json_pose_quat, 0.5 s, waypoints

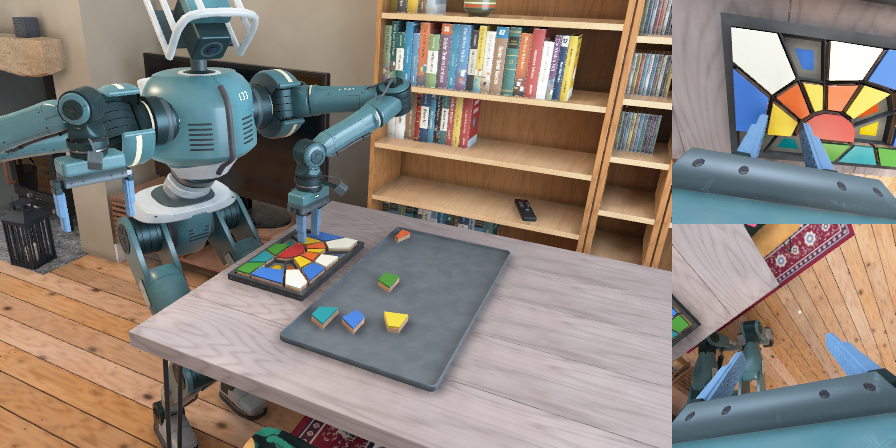R 260 -362 207, 0 0 -100, 0 -100 0, 110. L 290 129 43, 0 0 -100, 23 -97 0, 45. Base. Camera 1280 -700 621, -67 63 -39, 67 74 2
{"right": {"position": [0.260, -0.362, 0.207], "rotation": [0.000, -1.000, 0.000, 0.000], "gripper": 0.110}, "left": {"position": [0.290, 0.129, 0.043], "rotation": [0.001, 0.993, 0.118, 0.001], "gripper": 0.045}, "base": [0.000, 0.000, 0.000]}

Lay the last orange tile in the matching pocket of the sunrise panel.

{"right": {"position": [0.260, -0.361, 0.208], "rotation": [0.000, -1.000, 0.000, -0.002]}, "left": {"position": [0.329, 0.205, 0.069], "rotation": [-0.002, 0.993, 0.121, -0.002], "gripper": 0.060}, "base": [-0.001, 0.000, 0.000]}
